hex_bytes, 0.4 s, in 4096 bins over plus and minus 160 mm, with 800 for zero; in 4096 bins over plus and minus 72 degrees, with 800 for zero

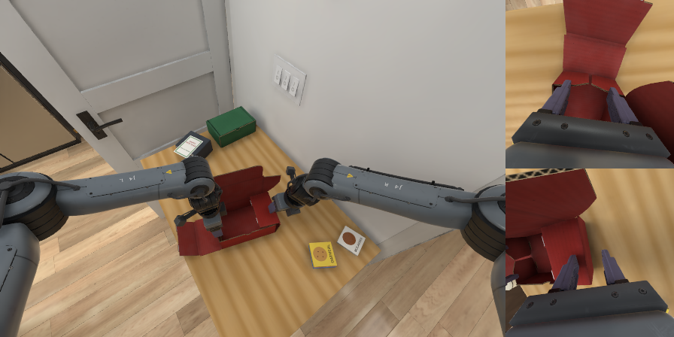R 91 676 308, -26 95 19, 94 20 29, 45. L -128 688 254, 1 100 0, -30 0 95, 68. Base. Head 4 55. Camera 772, 0 82 58, 100 0 0

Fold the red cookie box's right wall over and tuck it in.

7BA6BA9C176E8527CF866800800800800800800479800800800800800
